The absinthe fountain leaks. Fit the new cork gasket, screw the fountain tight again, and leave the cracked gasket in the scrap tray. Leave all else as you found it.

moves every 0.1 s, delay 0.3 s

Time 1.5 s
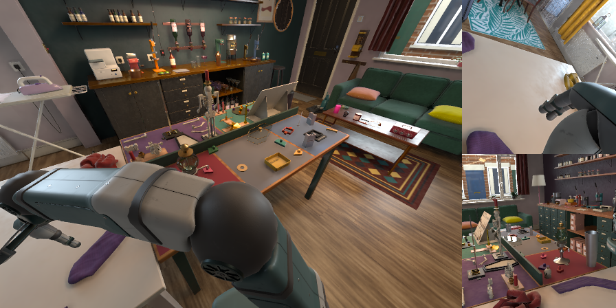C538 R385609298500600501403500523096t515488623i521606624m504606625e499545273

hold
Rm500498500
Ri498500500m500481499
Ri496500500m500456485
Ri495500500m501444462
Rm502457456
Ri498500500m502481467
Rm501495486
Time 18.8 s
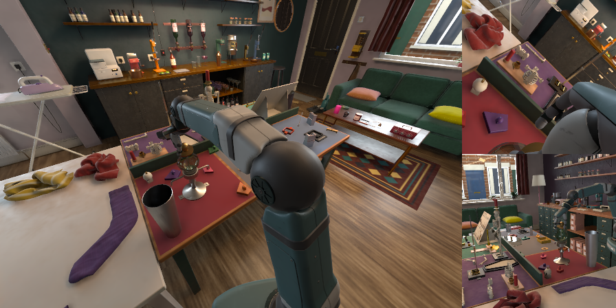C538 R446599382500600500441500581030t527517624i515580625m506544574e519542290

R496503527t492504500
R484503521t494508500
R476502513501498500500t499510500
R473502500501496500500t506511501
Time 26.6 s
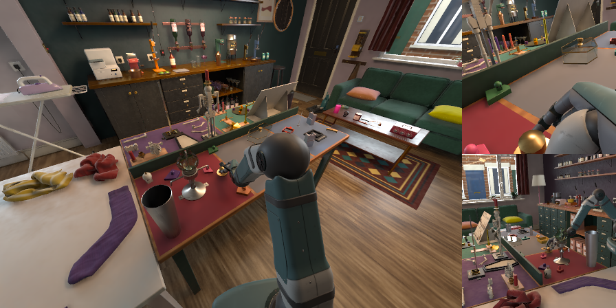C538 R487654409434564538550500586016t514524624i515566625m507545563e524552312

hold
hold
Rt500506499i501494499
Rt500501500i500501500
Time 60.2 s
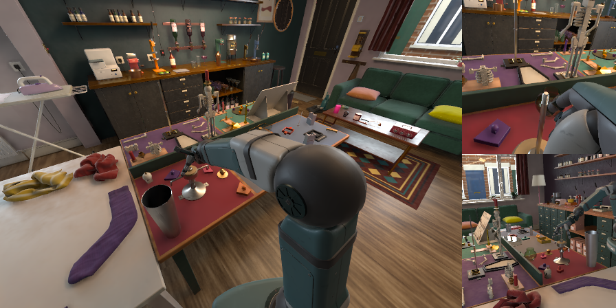C538 R451619381443582503508501600072t515488623i515606624m506543574e524539283

R523487510500506502500t500505501i500495501
R518496525501508504500t500511501i500489501
R512505538502509505500t500508501i500491501
R507512547502509506500t500506500i500493500
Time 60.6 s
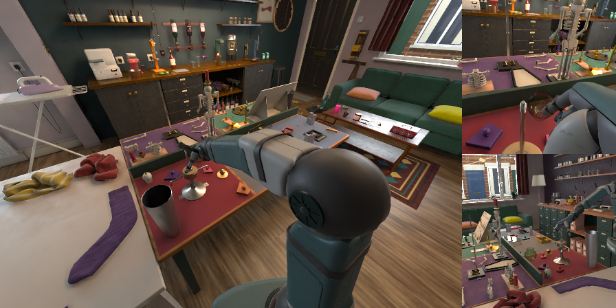C538 R457614381443582506512501599071t515488623i515605624m506543574e527538280

R506515550502509507500t500505500i500496500
R507515551503509507500t500505501i500493501m500500499
R507515552503509508500t500503500i500499500m500501500
R506515553503509508500t500501500m500501500
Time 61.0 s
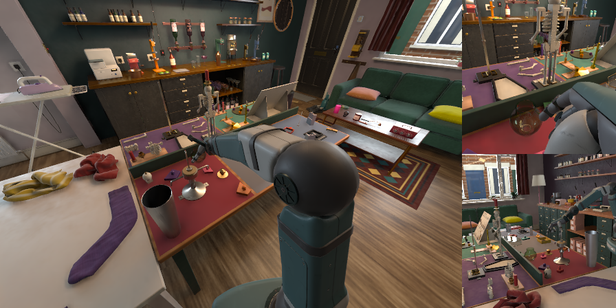C538 R461616397438577515524500597055t515498624i515594625m506543574e525540287

R505516551503508507500i500502500m500500501
R500520546503506506500m500499500
R494523538503504505500
R491521525502501503500
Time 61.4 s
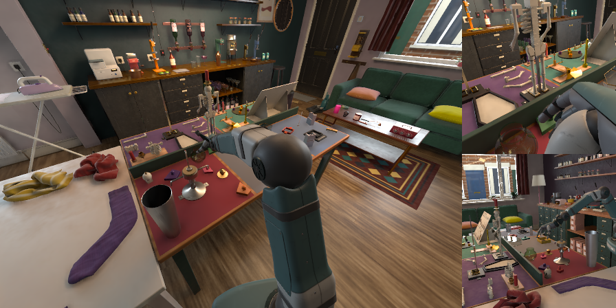C538 R462622419433569526536501593051t515502625i515592625m506544574e520547303

R491516514
R494509505
hold
hold
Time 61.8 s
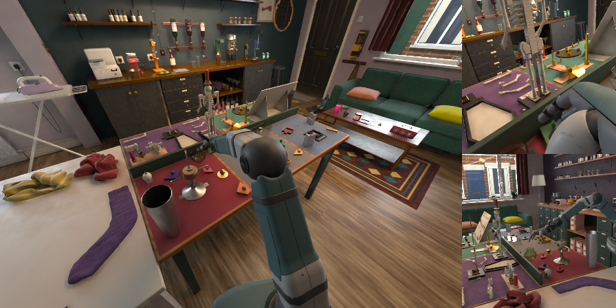C538 R460630433430565530540500592051t515502625i515592626m506543574e516557316

hold
R495505503
R489512505500499500500
R485516507500498500500
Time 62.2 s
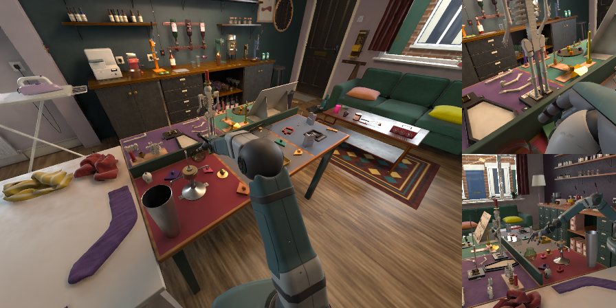C538 R458632434430565530540500592051t515502625i515592626m506543574e515559318

R484517507t500505500i500495500
R487515506500499500500t500511500i500489500
R490512504500499500500t500511500i500489500
R494506502t500510500i500489500
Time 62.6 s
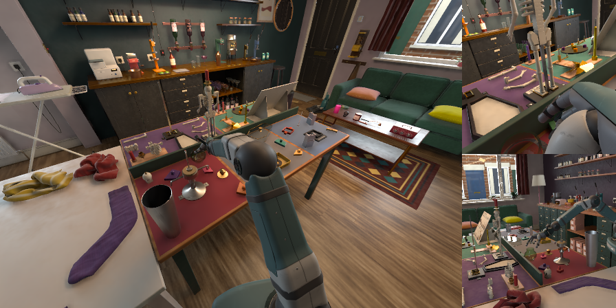C538 R454637436429565529538500592051t515502625i515592626m506543574e513563321

Rt500499500i500499500
Rt500505499i500494499m500500499
Rt500513498i501487498m500500497
Rt501521497i502480497
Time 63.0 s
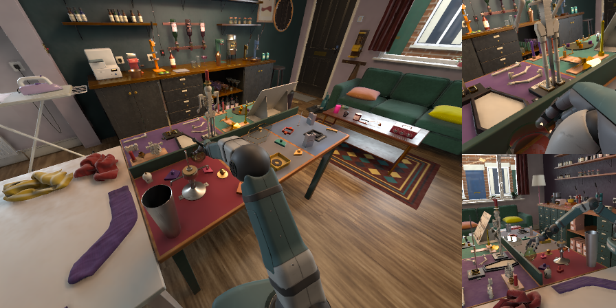C538 R450641438429565528537500593034t515512625i515580626m506543574e510567324

Rm500500497
R501498500t502522497i502478496m500500497
R500490500m500500497
R500480499t502522496m500500497
R500467497m500500497
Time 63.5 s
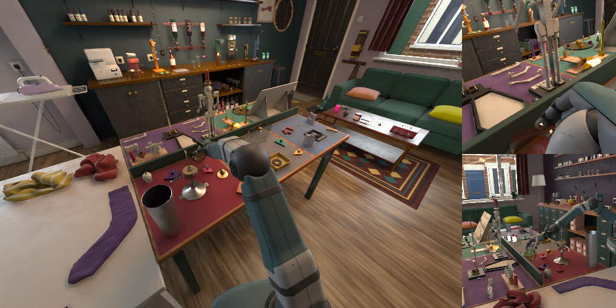C538 R450641438429565528537500593032t515514624i515578625m506543571e510568324

R501457494
R501451490501499500500i503478496m500500497
R501449484
R501451478500499500500
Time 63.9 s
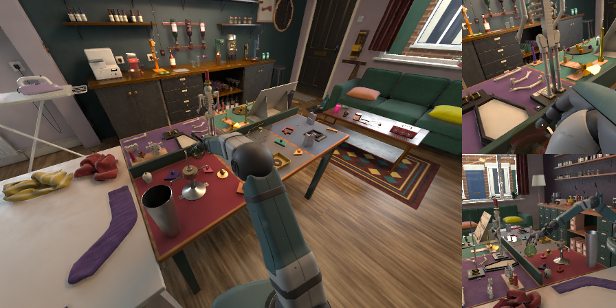C538 R450631437429564528537500593032t515514624i515578625m506543567e511564322

R501453473500498500500m500501498
R501456469
R501459465499498500500
R502462461499497500500
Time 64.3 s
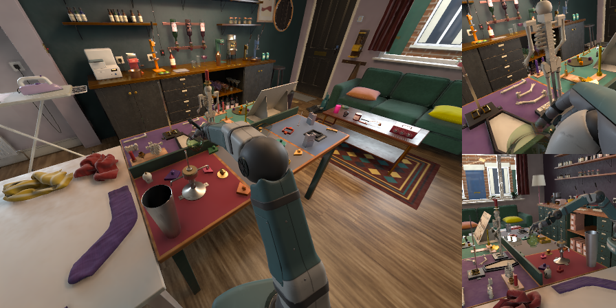C538 R451611429428564527535500594032t515514624i515578625m506543565e515555312

R501464460500497500500
R501464460500497500500
R501465459500497500500
R501464459500497500500
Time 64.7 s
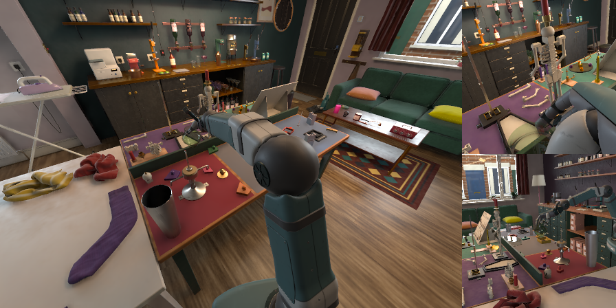C538 R452596416428564525533500594032t515514624i515578625m506544563e520545298

R501465459499496500500
R501466461499496499500
R501470464500496500500
R500482470500497500500
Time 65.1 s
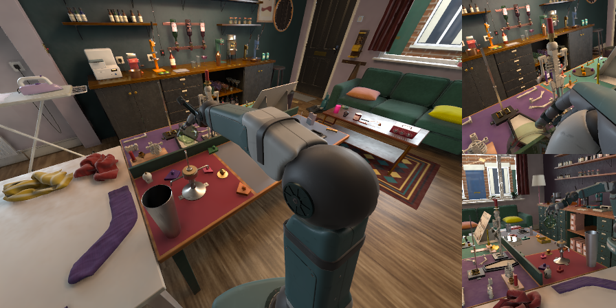C538 R452580399426564523529499596032t515514624i515578625m506544563e527539282

R500495477
R499507486499498500500
R499513493500499500500
R499511498
